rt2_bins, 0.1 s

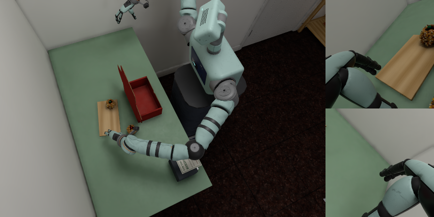R 388 -404 283, 0 0 -100, 100 0 0, 81, tips 13 -10 103, 18 89 104, 3 90 105. L 633 157 76, -12 -35 -93, -82 57 -11, 77, tips 12 6 105, 18 -84 106, 3 -84 106. Base. Camera 607 571 1225, -21 -37 -91, -93 36 7

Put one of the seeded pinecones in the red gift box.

0 128 128 128 128 128 128 0 128 128 128 128 128 128 128 128 128 125 128 130 129 127 114 10 128 128 128 128 128 128 128 128 128 128 128 128
